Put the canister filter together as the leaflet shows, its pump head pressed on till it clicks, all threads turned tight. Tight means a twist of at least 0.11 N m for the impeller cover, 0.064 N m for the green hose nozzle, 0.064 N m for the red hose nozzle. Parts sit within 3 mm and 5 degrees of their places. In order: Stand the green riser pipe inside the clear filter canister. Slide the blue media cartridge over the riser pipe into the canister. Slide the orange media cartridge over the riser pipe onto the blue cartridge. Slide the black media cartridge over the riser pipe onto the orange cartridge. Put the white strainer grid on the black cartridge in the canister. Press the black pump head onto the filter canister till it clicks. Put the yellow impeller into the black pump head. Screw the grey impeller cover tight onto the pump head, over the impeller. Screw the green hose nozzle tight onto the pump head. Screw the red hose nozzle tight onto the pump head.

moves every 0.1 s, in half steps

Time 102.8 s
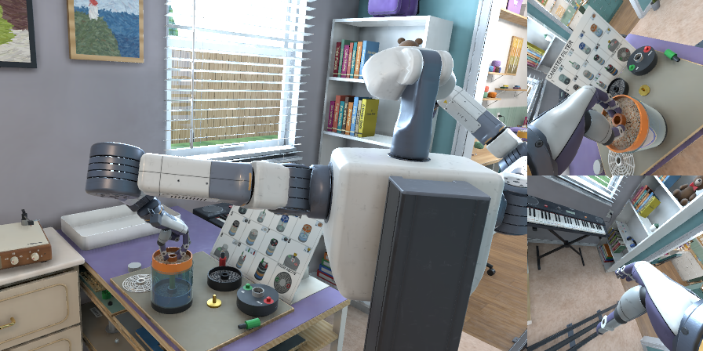C515 R627549587500600500504500600096t515488623i521606624m504606625r487607622l472604602e682547522 L448629523492599511415499447021t515472624i524437625m506435625r490458556l478458551e439546436

L501566502
L501576502
L501566502
L500546500
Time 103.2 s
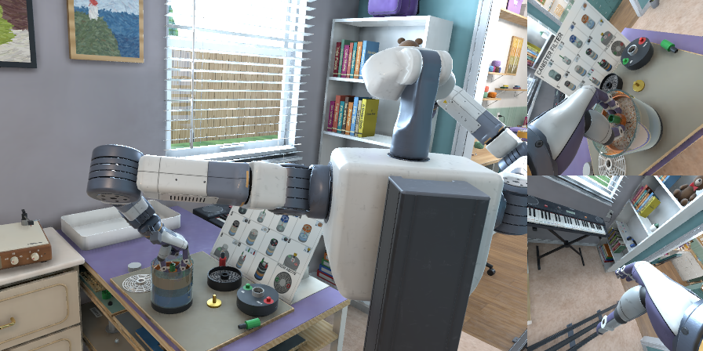C515 R627549587500600500504500600096t515488623i521606624m504606625r487607622l472604602e682547522 L448642523493599511415499447021t515472624i524437625m506435625r490458556l478458551e438549441

L499530498
L500514500
hold
hold
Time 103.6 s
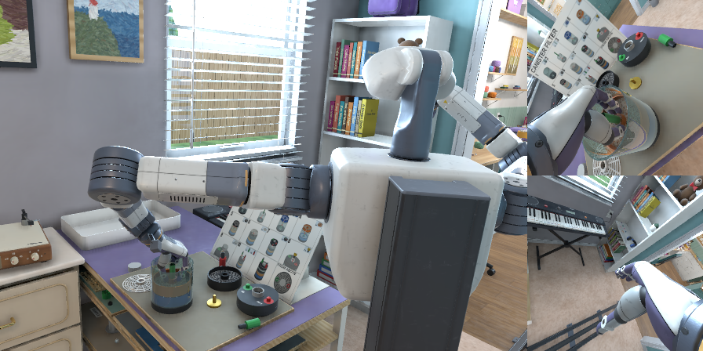C515 R627549587500600500504500600096t515488623i521606624m504606625r487607622l472604602e682547522 L448647523492599511415499447021t515473624i524437625m506435625r490458556l478458551e437550443

hold
Lt501494499i500503499m500502499
L502498499t499500500i500501500m500501500
L502496499t500502500i500498500m500498500
L500492500t500504500i500496500m500496500
L500472500i500496500m500496500
